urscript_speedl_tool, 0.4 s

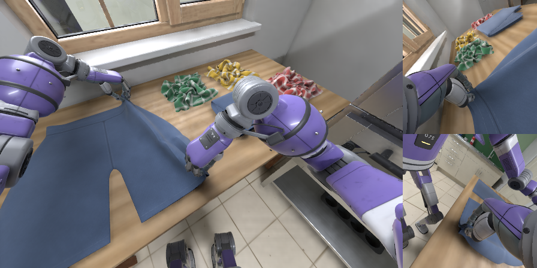R 8 357 137, -3 100 -2, -87 -4 -49, 1, tips 16 42 122, 20 59 125, 4 58 125, -12 55 122. L -319 362 436, 3 100 2, -79 4 -61, 2, tips 16 -43 122, 21 -60 125, 4 -60 125, -13 -54 122. Base. Head -9 54. Camera 1214, 0 81 58, 100 0 0

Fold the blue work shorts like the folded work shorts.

speedl(in_tool([-0.003, 0.032, -0.095, 0.07, 0.00, -0.05]), a=5) # right
rq_move(255) # right
set_thumb([0.000, 0.000, 0.000]) # right
set_index([0.000, 0.000, 0.000]) # right
set_middle([0.000, 0.000, 0.000]) # right
set_ring([0.000, 0.000, 0.000]) # right
speedl(in_tool([0.003, 0.002, -0.016, -0.07, -0.01, -0.47]), a=5) # left
rq_move(255) # left
set_thumb([0.000, 0.000, 0.000]) # left
set_index([0.000, 0.000, 0.000]) # left
set_middle([0.000, 0.000, 0.000]) # left
set_ring([0.000, 0.000, 0.000]) # left
set_base([0.000, 0.000, 0.000])
set_head([0.00, 0.00])
